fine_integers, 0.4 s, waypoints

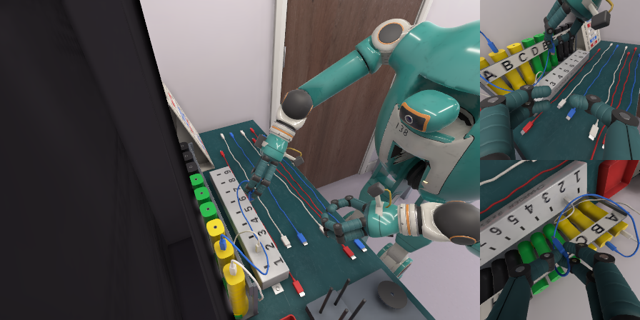R 599 -113 179, 66 18 -73, 32 82 48, 0, tips 0 -5 144, 12 12 147, -12 2 144. L 487 31 163, 52 -74 -42, -85 -51 -15, 24, tips 0 21 129, 12 -20 131, -12 -20 131. Base. Camera 808 253 633, -34 -68 -65, -88 47 -4
59921,-11291,17885,6373,23676,4852,0,0,-495,14424,1151,1242,14671,-1152,180,14412,48740,3094,16310,19826,-12475,13841,2437,0,2134,12934,1151,-1980,13086,-1151,-2046,13117,0,0,0

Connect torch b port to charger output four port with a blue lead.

61841,-11920,13205,8243,22880,4221,0,0,695,13823,1151,42,14172,-1152,-305,14214,47448,8131,16114,21967,-15513,11322,2418,0,2168,12943,1151,-1982,13086,-1151,-2057,13110,-19,-14,1
